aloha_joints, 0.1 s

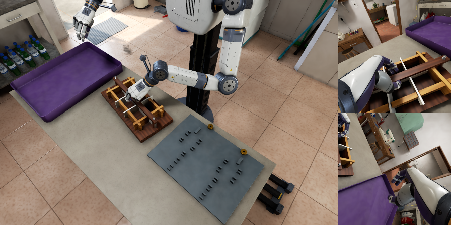R joints 43 98 -57 131 39 -26 31, 485 -365 286, 45 -15 -88, 79 53 31, 37, tips 15 21 124, 24 72 125, 6 73 125, -10 40 66, -21 39 60. L joints 21 18 -43 108 20 -66 47, 503 -14 104, -4 -40 -92, -99 16 -3, 27, tips 16 -27 124, 24 -69 125, 6 -69 125, -10 -43 56, -22 -41 51. Torso joints 844. Base. Camera 907 588 905, -44 -40 -80, -66 75 -1
[0.365, 0.322, -0.747, 1.885, 0.342, -1.151, 0.829, 0.29, 0.016, -0.027, 0.124, 0.024, -0.069, 0.125, 0.006, -0.069, 0.125, -0.010, -0.043, 0.056, -0.022, -0.041, 0.051, 0.747, 1.712, -1.003, 2.278, 0.675, -0.447, 0.533, 0.39, 0.015, 0.021, 0.124, 0.024, 0.072, 0.125, 0.006, 0.073, 0.125, -0.010, 0.040, 0.066, -0.021, 0.039, 0.060, 0.844, 0.000, 0.000, 0.000]

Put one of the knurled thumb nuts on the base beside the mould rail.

[0.360, 0.397, -0.718, 2.005, 0.367, -1.245, 0.827, 0.37, 0.015, -0.021, 0.124, 0.024, -0.072, 0.125, 0.006, -0.073, 0.125, -0.010, -0.041, 0.061, -0.021, -0.040, 0.055, 0.748, 1.713, -1.003, 2.281, 0.674, -0.450, 0.535, 0.39, 0.014, 0.021, 0.124, 0.024, 0.073, 0.125, 0.006, 0.072, 0.125, -0.010, 0.040, 0.066, -0.021, 0.039, 0.059, 0.844, 0.000, 0.000, 0.000]
